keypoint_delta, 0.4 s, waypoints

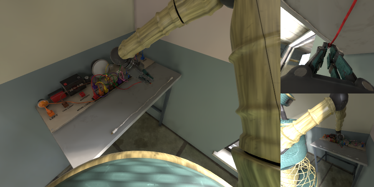R 53 466 542, 69 72 3, 3 -7 100, 11. Base. Camera 566, 0 73 68, 100 0 0

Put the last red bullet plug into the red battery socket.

R465415510448538512453537489 B500500500
